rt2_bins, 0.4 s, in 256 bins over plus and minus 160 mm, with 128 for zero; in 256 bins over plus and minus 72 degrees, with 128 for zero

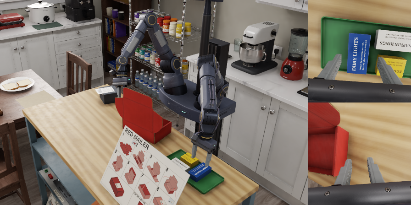R 486 -172 133, 32 41 -85, 32 -89 -31, 30. L 521 504 95, 14 1 -99, 3 -100 0, 72. Base. Camera 1497 1282 1075, -58 -66 -48, -76 65 2

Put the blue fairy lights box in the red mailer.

0 128 128 127 128 128 128 185 126 128 116 128 128 128 89 128 128 128
